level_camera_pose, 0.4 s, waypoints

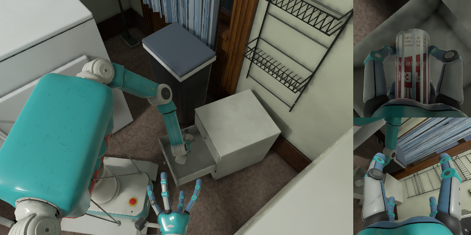R -40 667 191, 0 7 100, 96 -29 2, 126, tips 0 -73 123, 72 0 123, 0 72 123, -72 0 123. L -10 1291 612, 15 85 50, 86 -36 36, 72, tips 0 49 123, 46 0 123, 0 -36 122, -38 0 122. Camera 1369, -4 85 53, 100 5 0
R490667298500507600596471502126t500500500i500500500m500500500r500500500 L497823403515585550586464536072t500500500i500500500m500500500r500500500

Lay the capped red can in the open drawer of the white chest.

R490667298500507600595470502126 L497834403515586549586464536058t500464490i448498476m504543477r541498480
